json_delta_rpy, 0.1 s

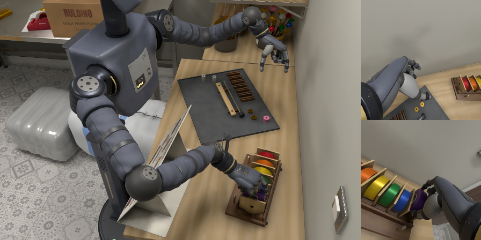R 582 -98 125, 25 1 -97, 97 4 25, 45, tips 15 6 124, 15 87 126, 6 45 62, -10 43 56, -22 41 51. L 514 338 334, 12 -42 -90, -93 -37 4, 54, tips 15 1 124, 15 -91 126, 6 -43 74, -10 -40 66, -21 -39 60. Base. Camera 698 -834 1170, -33 64 -69, 90 43 -4

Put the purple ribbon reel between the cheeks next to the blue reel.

{"right": {"position": {"x": 0.0, "y": 0.6, "z": -10.0}, "grip": 0.31}, "left": {"position": {"x": -0.2, "y": 3.2, "z": -19.2}, "rotation": {"roll": 4.0, "pitch": -0.3, "yaw": -3.4}, "grip": 0.43, "thumb": {"thumb_x": 0.1, "thumb_y": -3.8, "thumb_z": 0.1}, "index": {"index_x": 0.0, "index_y": 5.4, "index_z": -0.6}}}
